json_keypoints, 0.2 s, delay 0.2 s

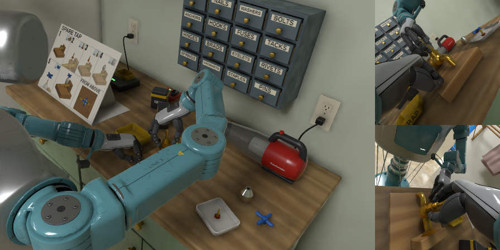R 520 -59 133, 0 -1 -100, -65 76 -1, 29, tips 15 25 124, 24 68 124, 6 70 125. L 461 8 50, 41 -25 -88, -75 45 -48, 0, tips 14 -47 122, 20 -53 126, 4 -49 125. Base. Camera -94 -546 713, 69 47 -55, 61 -78 11
{"right": {"points": [519.8, -58.1, 252.6, 536.0, -77.4, 132.7, 504.0, -40.1, 132.4], "thumb": [15.4, 24.8, 124.0], "index": [24.0, 67.6, 124.5], "middle": [6.2, 70.4, 125.2]}, "left": {"points": [411.0, 38.0, 155.2, 453.2, 12.6, 45.3, 468.3, 3.7, 55.0], "thumb": [13.6, -47.3, 121.7], "index": [19.7, -52.7, 126.0], "middle": [3.8, -49.4, 124.8]}, "base": [0.0, 0.0, 0.000]}

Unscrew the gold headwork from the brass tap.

{"right": {"points": [520.6, -60.8, 252.2, 517.6, -90.2, 132.2, 523.5, -31.8, 132.2], "thumb": [15.4, 19.8, 124.0], "index": [24.0, 73.6, 125.5], "middle": [6.2, 73.3, 125.1]}, "left": {"points": [413.6, 38.1, 147.2, 454.3, 13.8, 36.5, 469.6, 4.9, 45.8], "thumb": [16.6, -58.1, 117.3], "index": [20.2, -38.0, 120.0], "middle": [4.4, -43.9, 122.5]}, "base": [-0.1, -0.2, 0.000]}
